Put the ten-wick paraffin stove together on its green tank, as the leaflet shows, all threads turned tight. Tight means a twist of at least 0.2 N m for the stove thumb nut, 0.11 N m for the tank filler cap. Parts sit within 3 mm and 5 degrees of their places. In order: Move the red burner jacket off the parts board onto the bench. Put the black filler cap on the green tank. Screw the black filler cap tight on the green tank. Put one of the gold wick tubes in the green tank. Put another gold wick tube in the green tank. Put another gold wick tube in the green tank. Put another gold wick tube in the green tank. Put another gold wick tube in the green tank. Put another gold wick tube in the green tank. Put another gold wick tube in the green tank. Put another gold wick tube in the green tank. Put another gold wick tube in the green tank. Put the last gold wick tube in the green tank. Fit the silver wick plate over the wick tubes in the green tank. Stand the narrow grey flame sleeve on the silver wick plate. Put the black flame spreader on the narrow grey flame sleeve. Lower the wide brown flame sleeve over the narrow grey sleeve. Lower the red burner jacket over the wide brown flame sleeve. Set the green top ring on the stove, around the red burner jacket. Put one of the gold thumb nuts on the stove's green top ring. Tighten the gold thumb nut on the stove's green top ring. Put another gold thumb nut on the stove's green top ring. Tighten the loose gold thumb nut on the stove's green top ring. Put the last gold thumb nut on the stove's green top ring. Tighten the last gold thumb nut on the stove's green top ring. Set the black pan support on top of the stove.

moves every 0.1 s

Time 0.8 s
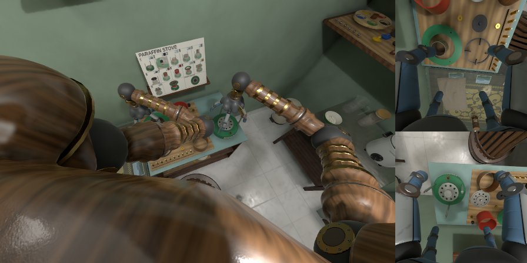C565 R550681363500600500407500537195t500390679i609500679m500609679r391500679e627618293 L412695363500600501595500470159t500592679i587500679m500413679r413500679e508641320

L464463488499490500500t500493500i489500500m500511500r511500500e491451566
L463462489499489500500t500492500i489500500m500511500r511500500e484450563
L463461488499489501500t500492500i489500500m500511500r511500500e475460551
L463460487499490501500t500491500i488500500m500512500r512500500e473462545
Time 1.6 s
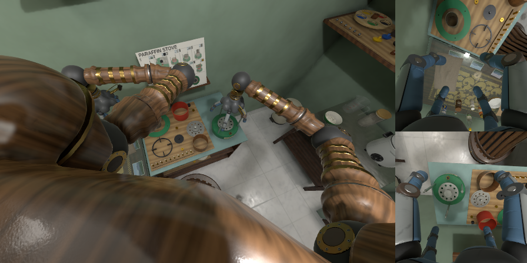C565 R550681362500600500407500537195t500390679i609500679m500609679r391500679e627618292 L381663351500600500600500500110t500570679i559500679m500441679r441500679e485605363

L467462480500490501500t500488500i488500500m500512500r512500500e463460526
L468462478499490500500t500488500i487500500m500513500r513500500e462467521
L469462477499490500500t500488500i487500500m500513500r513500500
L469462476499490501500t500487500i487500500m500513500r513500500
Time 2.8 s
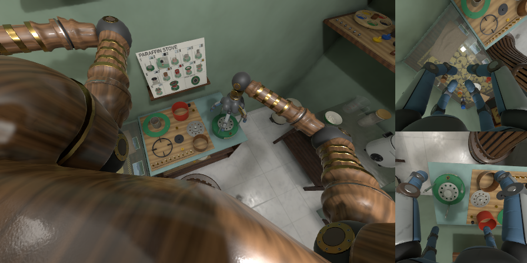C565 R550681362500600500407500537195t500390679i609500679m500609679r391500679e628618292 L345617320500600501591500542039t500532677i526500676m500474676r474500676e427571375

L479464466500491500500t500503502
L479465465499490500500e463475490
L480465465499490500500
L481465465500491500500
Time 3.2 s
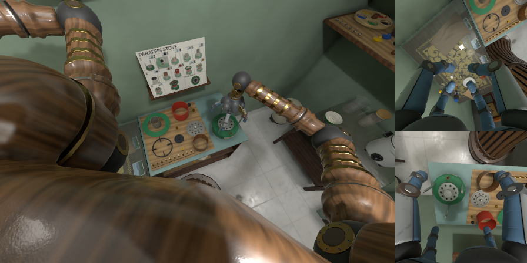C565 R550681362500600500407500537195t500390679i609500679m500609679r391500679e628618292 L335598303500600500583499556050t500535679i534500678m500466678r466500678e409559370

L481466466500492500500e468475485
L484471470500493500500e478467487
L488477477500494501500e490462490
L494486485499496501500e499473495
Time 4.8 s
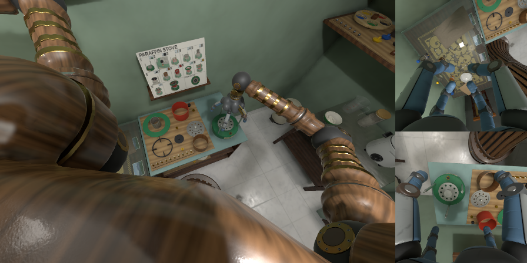C565 R550681362500600500407500537195t500390679i609500679m500609679r391500679e628618292 L328587292500600500576500565050t500535679i534500678m500465678r466500678e397542363

hold
hold
hold
B500500506
B500500517
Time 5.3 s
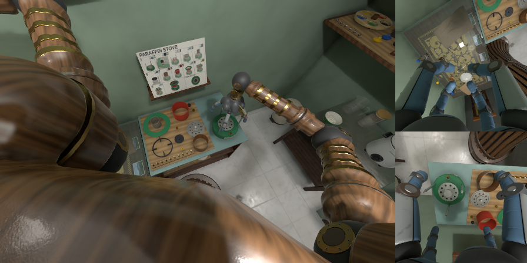C565 R550681363500600500407500537195t500390679i609500679m500609679r391500679e628618292 L328587292500600500576500565050t500535679i535500678m500465678r466500678e397542363

B500500529
B500500540
B500500550
B500500559
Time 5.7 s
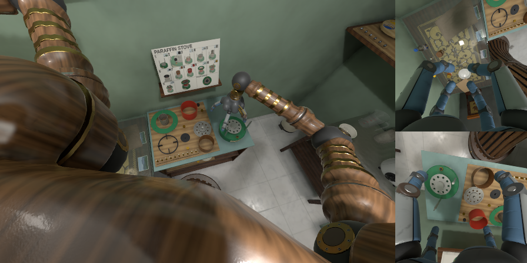C565 R550681362500600500407500537195t500390679i609500679m500609679r391500679e626618295 L327587292500600499576501565050t500535679i535500678m500465678r466500678e393542361

L501499498501500500500 B500500566
B500500572
B500500575
B500500577
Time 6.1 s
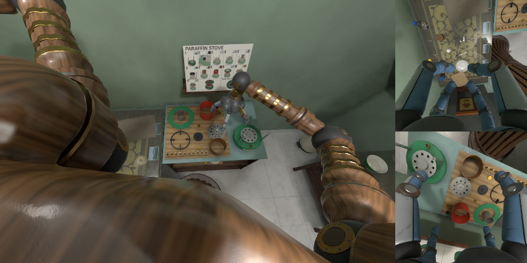C565 R550681362500600500407500537195t500390679i609500679m500609679r391500679e628618292 L328587292500600500576500565050t500535679i535500678m500465678r466500678e397541363

B500500576
B500500573
B500500569
B500500563
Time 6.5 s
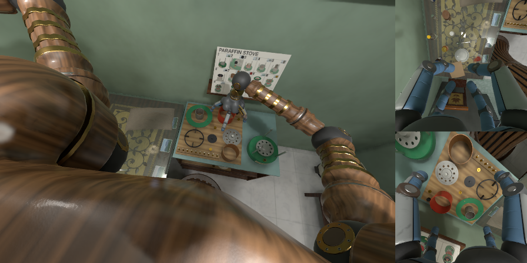C565 R551681362500600500407500537195t500390679i609500679m500609679r391500679e626618296 L328587292500600500576500565050t500535679i535500678m500465678r466500678e394541360

B500500554
B500500544
B500500534
B500500523
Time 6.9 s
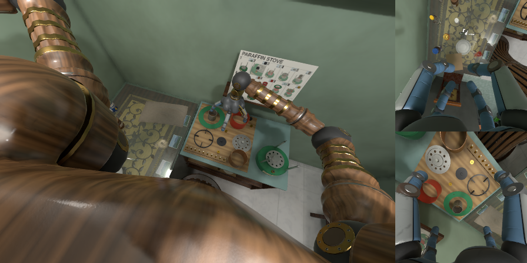C565 R551681363500600500407500537195t500390679i609500679m500609679r391500679e628618293 L328587292500600500576500565050t500535679i535500678m500465678r466500678e398541363

B500500511
hold
hold
hold
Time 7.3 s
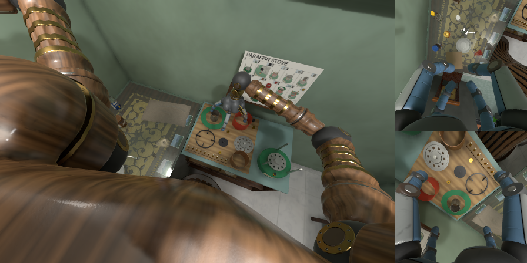C565 R551681363500600500407500537195t500390679i609500679m500609679r391500679e628618293 L328587292500600500576500565050t500535679i535500678m500465678r466500678e398541363

hold
hold
hold
L501500498
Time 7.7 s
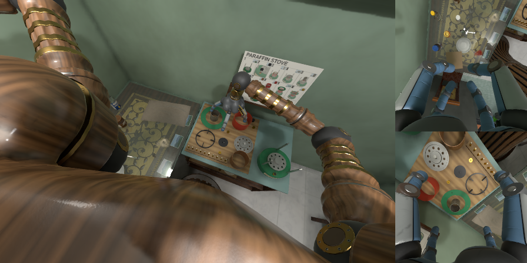C565 R550681363500600500407500537195t500390679i609500679m500609679r391500679e628618293 L328587292500600500576500565050t500535679i535500678m500465678r466500678e397541363

L502501498
Re499502503 L502503498e503506502
Re499504504 L501505498e502508501
Re499504504 L500506498e502509501
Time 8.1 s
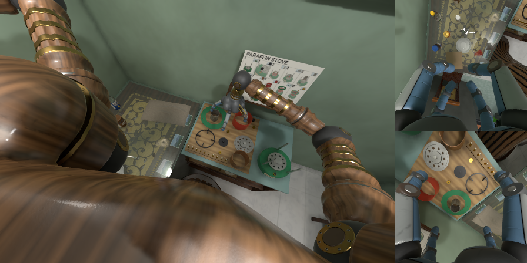C565 R551680363500600500407500537195t500390679i609500679m500609679r391500679e628617293 L328587292500600500576500565050t500535679i535500678m500465678r466500678e397541363

R500497499e499504504 L500507498e502510502
Re499505504 L501509498e503512502
R501499498e500506504 L501510498e503513502
Re500507505 L501511498e503514502
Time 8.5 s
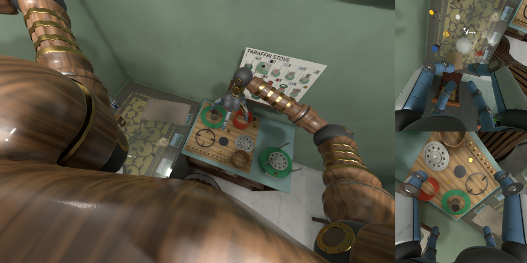C565 R551675363500600500407500537195t500390679i609500679m500609679r391500679e629615294 L328587292500600500576500565050t500535679i535500678m500465678r466500678e397542363

Re500508505 L501513498e503515501
Re499508505 L501514498e502516502
Re499508506 L501515498e502517502
Re500509506 L501516498e502519502
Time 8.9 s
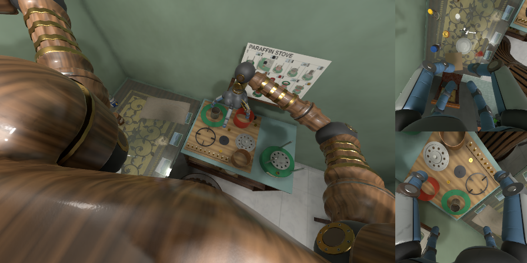C565 R551669363500600500407500537195t500390679i609500679m500609679r391500679e629613295 L328587292500600500576500565050t500535679i535500678m500465678r466500678e397541363

Re500510506 L501517498e502520501
Re499510507 L500517498e502520501
Re499510507 L501519498e502521501
Re499510507 L501520498e503522502
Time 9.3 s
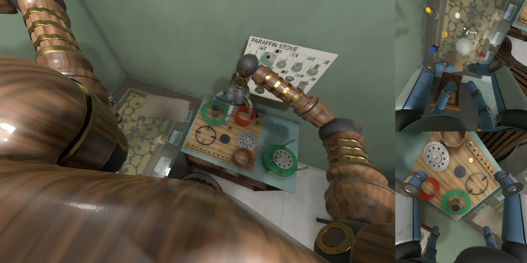C565 R551661363500600500407500537195t500390679i609500679m500609679r391500679e630610297 L328587292500600500576500565050t500535679i535500678m500465678r466500678e397542363

Re499510507 L501520498e503522502
Re499511507 L501520498e502523502
Re499510507 L501521498e502523502
Re498510507 L500522498e502523502
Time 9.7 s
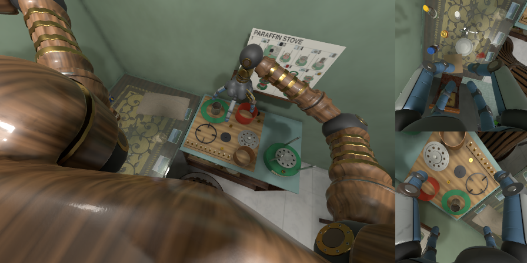C565 R551651363500600500407500537195t500390679i609500679m500609679r391500679e630604299 L328588292500600500576500565050t500535679i535500678m500465678r466500678e397542363

Re498510507 L500522498e502523502
Re498510507 L501522498e503524502
Re498510507 L501521498e503523502
Re498510507 L501520498e503522502
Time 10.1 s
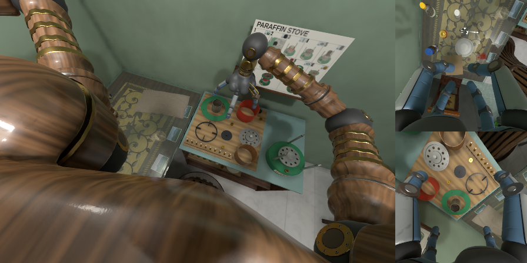C565 R551643363500600500407500537195t500390679i609500679m500609679r391500679e630601302 L328589292500600500576500565050t500535679i535500678m500465678r466500678e397543363

Re498509507 L501519498e502522502
Re498509507 L501519499e502523502
Re498509507 L501519498e502522502
Re497510507 L501521498e502522502
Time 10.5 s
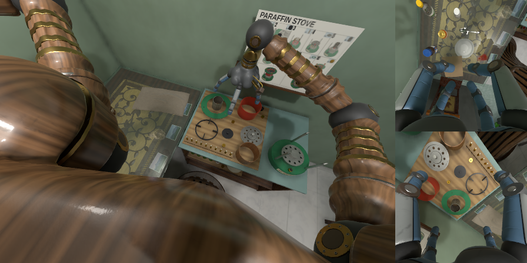C565 R551633363500600500407500537195t500390679i609500679m500609679r391500679e630595304 L328589292500600500576500565050t500535679i535500678m500465678r466500678e397542363

Re497509506 L501520498e502522502
Re498508506 L500517498e502520502
Re498508506 L500517498e502520501
Re497508506 L501518498e503521501
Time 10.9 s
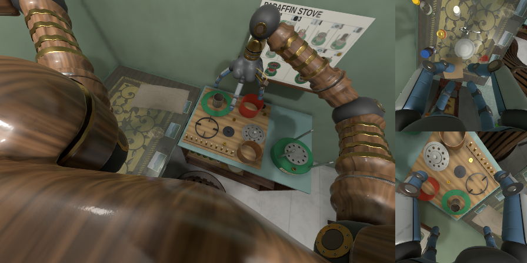C565 R551625363500600500407500537195t500390679i609500679m500609679r391500679e630592306 L328589292500600500576500565050t500535679i535500678m500465678r466500678e397543363

Re497508506 L501518499e503521502
Re497508506 L501517499e503520502
Re497508506 L501517498e502520501
Re497508506 L501516498e502520501
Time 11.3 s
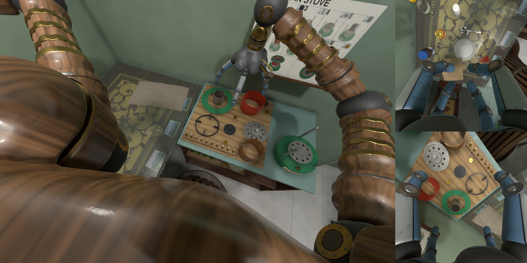C565 R551615363500600500407500537195t500390679i609500679m500609679r391500679e630585308 L328588292500600500576500565050t500535679i535500678m500465678r466500678e397542363

Re497507505 L500515498e502519501
Re497506504 L500513498e502516501
Re498504504 L501512498e502515501
L501511498e503513502
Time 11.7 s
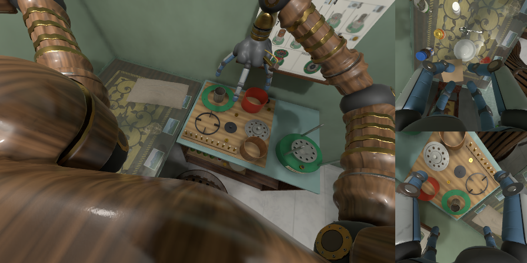C565 R551608363500600500407500537195t500390679i609500679m500609679r391500679e629580309 L328587292500600500576500565050t500535679i535500678m500465678r466500678e397541363

Re499501503 L501510499e502512502
R500500499e499500502 L501509499e502511502
Re499501502 L501508498e502510502
Re499501502 L500506498e502508501
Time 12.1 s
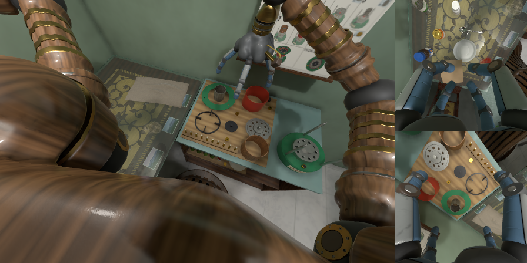C565 R550605363500600500407500537195t500390679i609500679m500609679r391500679e629577310 L328587292500600500576500565050t500535679i535500678m500465678r466500678e397542363

R501500498 L500504498e502507501
L501502498
hold
hold
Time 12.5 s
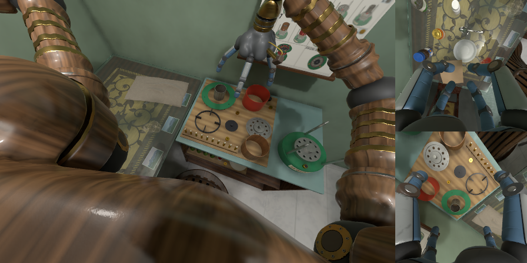C565 R551603363500600500407500537195t500390679i609500679m500609679r391500679e629576310 L328587292500600500576500565050t500535679i535500678m500465678r466500678e397541363

hold
L500500499
hold
hold
R506508500501501500500t500505500i495500500m500495500r505500500e506495496
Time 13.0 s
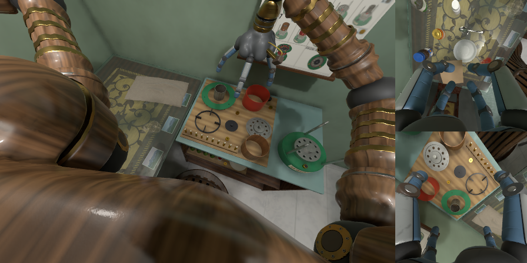C565 R551603363500600500407500537195t500390679i609500679m500609679r391500679e629576310 L328587292500600500576500565050t500535679i535500678m500465678r466500678e397541363

R513518502502502500500t500511500i489500500m500489500r511500500e517490488
R520529505503505500500t500511500i489500500m500489500r511500500e524485482
R524537508504507500500t500505501i497500501m500497501r503500501e526480479
R525542510506509500500t500510502i482500503m500482503r518500503e524480479
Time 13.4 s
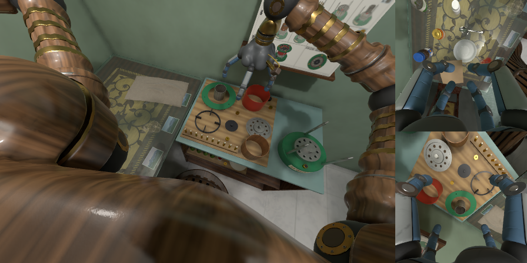C565 R558615366501600503410499543177t500402679i599500679m500599679r401500679e639569303 L328587292500600500576500565050t500535679i535500678m500465678r466500678e397541363

R525543510507511501500t500498499i497500499m500497499r503500499e520496480
R525543508508511501500t500499498i500500498m500500498r500500498e517518480
R525543506508511501500t500500499i500500499m500500499r500500499e516527479
R526543503507511501500t500516501i479500501m500479501r521500501e515529478
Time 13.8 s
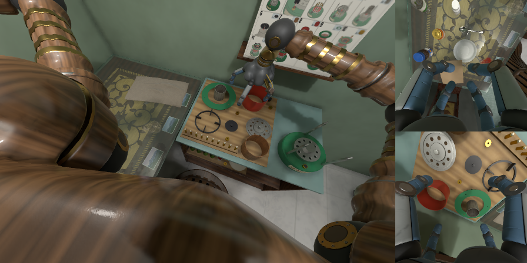C565 R567632370502599512417495555172t500402679i594500679m500594679r406500679e647573294 L328588292500600500576500565050t500535679i535500678m500465678r466500678e397542363

R527543500507510501500t500501500i502500500m500502500r498500500e515528476
R527543500507509501500i508500499m500508499r492500499
R528541502507509502500
R529536511506508502500e504535479
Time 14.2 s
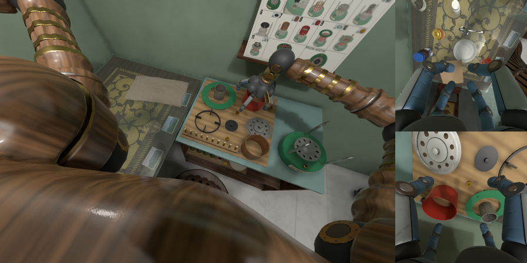C565 R580653372502597522427486567170t500405679i594500680m500594680r406500680e653585283 L327587292500600500576500565050t500535679i535500678m500465678r466500678e397541363

R530531521505506501500
R528526530504505500500
R527521536503505500500
R526517537503504501500e491507510
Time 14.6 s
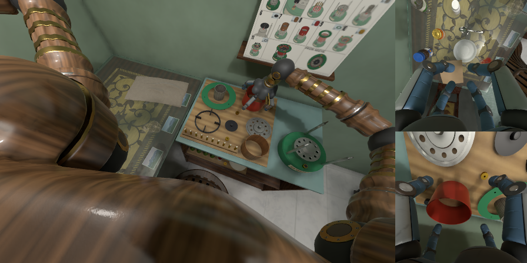C565 R592666385503596527433482572171t500404679i595500679m500595679r405500679e651595281 L327587292500600500576500565050t500535679i535500678m500465678r466500678e397542364

R525515535504504501500e491505511
R520512528504503500500
R514508518503502500500
R507503509
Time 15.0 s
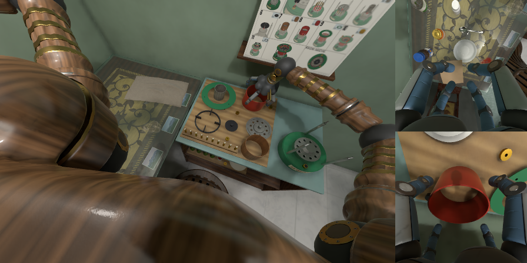C565 R601671397503595530437479575171t500404679i595500679m500595679r405500679e648597284 L327587292500600500576500565050t500535679i535500678m500465678r466500678e397541363

R502500502
hold
hold
hold
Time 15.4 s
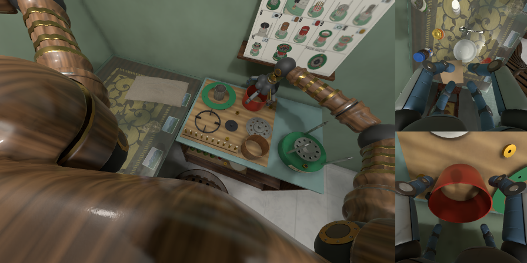C565 R602671398504595531437478575171t500404679i595500679m500595679r405500679e648597284 L327587292500600500576500565050t500535679i535500678m500465678r466500678e397541363

hold
hold
hold
R500499498
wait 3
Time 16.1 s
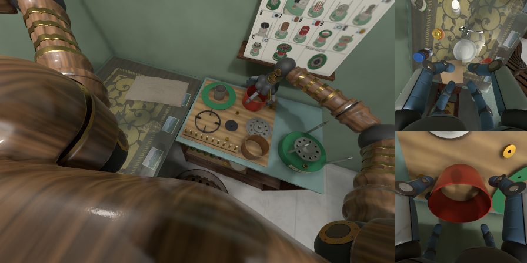C565 R602671398504595531437478575171t500404679i595500679m500595679r405500679e648597284 L327587292500600500576500565050t500535679i535500678m500465678r466500678e397541363

R501505500
R502511500500501500500
R502513499
R501511499
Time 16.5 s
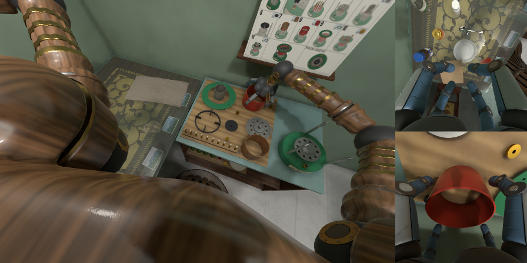C565 R602675398504595531438478575171t500404679i595500679m500595679r405500679e647599284 L327587292500600500576500565050t500535679i535500678m500465678r466500678e397541363

R501507499
hold
hold
hold
Rt500509500i496500500m500496500r504500500
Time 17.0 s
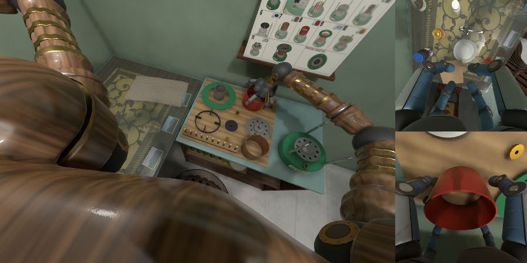C565 R602677398504595531438478575171t500405679i595500679m500595679r405500679e647600284 L327587292500600500576500565050t500535679i535500678m500465678r466500678e397541363

hold
Rt500506500i496500500m500496500r504500500
Rt500498500i496500500m500496500r504500500
Rt500495500i496500500m500496500r504500500
Ri496500500m500496500r504500500
Ri496500500m500496500r504500500
Ri495500500m500495500r499500500
Rt500503500i499500500m500499500r501500500
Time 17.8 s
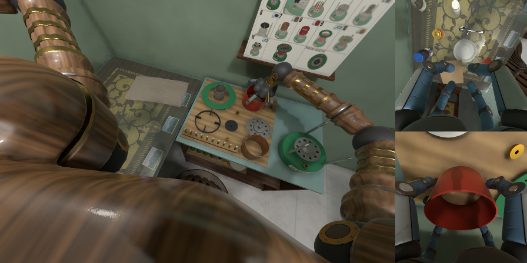C565 R602677398504595531438478575161t500407679i587500679m500587679r411500679e647600284 L327587292500600500576500565050t500535679i535500678m500465678r466500678e397541363

Rt500507501i494500501m500494501r507500501
Rt500511501i487500501m500487501r515500501
Rt500514501i480500501m500480501r522500501
Ri480500500
Rm500481500
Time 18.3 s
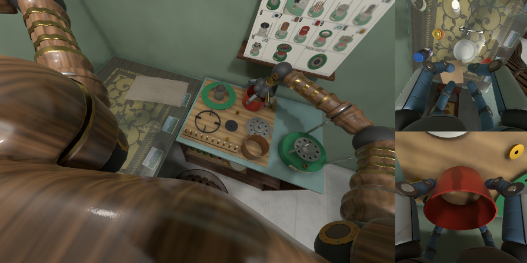C565 R602677398504595530438478575153t500412679i586500679m500585679r413500679e646600284 L327587292500600500576500565050t500535679i535500678m500465678r466500678e397541363

R502494495
R504485489e508492494
R507477478m500482500e515489485
R511473465e521490474
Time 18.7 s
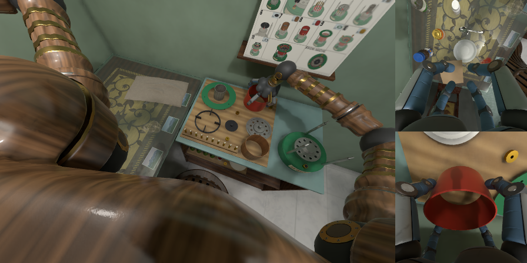C566 R604672393504595531438478575153t500412679i586499679m500584679r413499679e650598280 L327587292500600500576500565050t500535679i535500678m500465678r466500678e397541363

R516473458e523490467
R520474457e523490464
R526477460e521490463
R534481465e519489463
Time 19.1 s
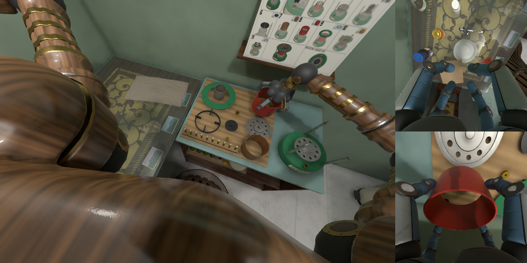C565 R612661376504595532438478575153t500412679i586499679m500584679r413499679e661593263 L327587292500600500576500565050t500535679i535500678m500465678r466500678e397541364

R542484472
R547488478
R550491483
R551492485e509491473
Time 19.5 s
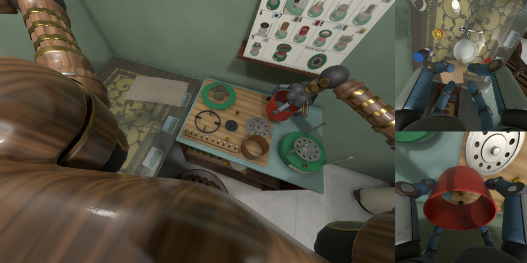C565 R629656367504595531438478575153t500412679i586499679m500584679r413499679e667590247 L327587292500600500576500565050t500535679i535500678m500465678r466500678e397541364

R551494485e508490474
R551496485e506493476
R551498486
R551499486
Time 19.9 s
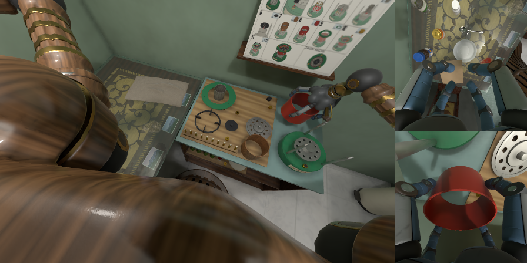C565 R654655360503595531438478575153t500412679i586499679m500584679r413499679e670588236 L327587292500600500576500565050t500535679i535500678m500465678r466500678e397541364

R550504488
R549510492e501500492
R543521498
R534532505
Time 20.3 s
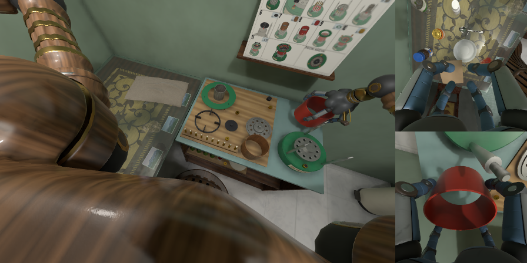C565 R675660357503595531438478575153t500412679i586499679m500584679r413499679e670589231 L327587292500600500576500565050t500535679i535500678m500465678r466500678e397541364

R524538509i480502500r520502500
R516537509 L500500499
R508530506e494513512
R502521502e496508508
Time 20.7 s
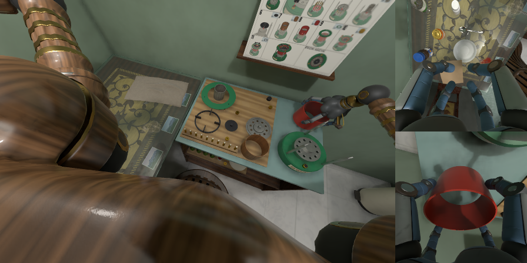C565 R683676361503595530438478575153t500412679i586499679m500584679r413500679e667596236 L327587292500600500576500565050t500535679i535500678m500465678r466500678e396541364

R500511499
R499505499
R499500499
R499499499
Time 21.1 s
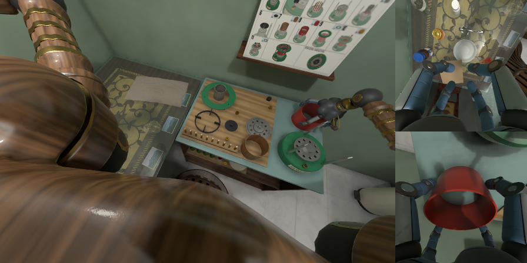C565 R683679361504595531438478575153t500412679i586499679m500585679r413500679e666598237 L327587292500600500576500565050t500535679i535500678m500465678r466500678e396542364

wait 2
Rt500509501i485501501m500487501r515501501
Rt500503500i495500500m500495500r505500500
Rt500499500i501500500m500501500r499500500
Rt500499500i501500500m500501500r499500500
Rt500498500i502500500m500502500r498500500
Rt500498500i502500500m500502500r498500500
Rt500494500i506500500m500507500r495500500
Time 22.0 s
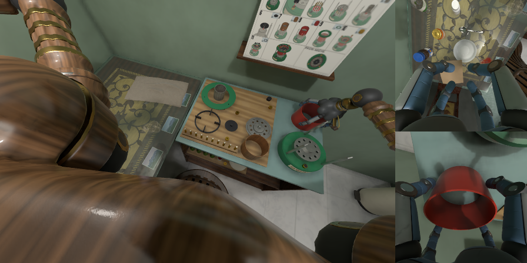C565 R683679361504595531438478575158t500409679i588499679m500587679r410500679e666598237 L327587292500600500576500565050t500535679i535500678m500465678r466500678e397542364

R500500499t500494500i507500500m500508500r493500500
Ri506501500r495500500
Rt500499500r498500500
hold
hold
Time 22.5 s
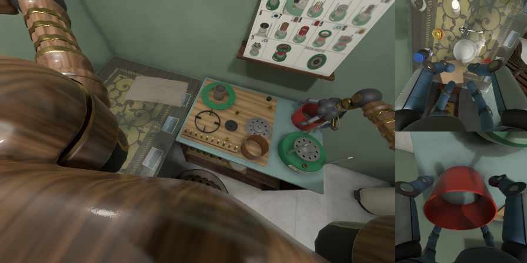C565 R683680361504595531438478575171t500404679i595500679m500595679r404500679e666598237 L327587292500600500576500565050t500535679i535500678m500465678r466500678e397542364

R500497499
R500490499
R500481499
R500473499
